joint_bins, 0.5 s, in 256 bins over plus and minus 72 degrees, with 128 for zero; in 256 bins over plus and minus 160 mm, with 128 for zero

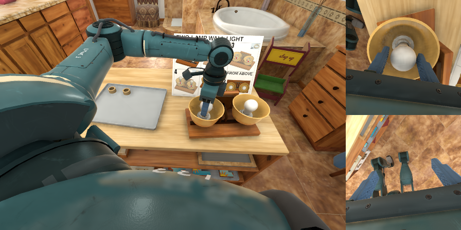R joints 110 52 -84 124 -68 100 -105, 340 -181 284, 0 0 -100, 0 -100 0, 110. L joints 90 42 -94 102 89 -86 165, 463 174 129, 1 0 -100, 97 26 1, 57. Torso joints 343. Base. Head 38 49. Camera 91 48 508, 52 40 -75, 61 -79 0

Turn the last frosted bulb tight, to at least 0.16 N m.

128 128 128 128 128 128 128 255 128 128 129 128 128 128 106 97 128 128 128 128 128 128
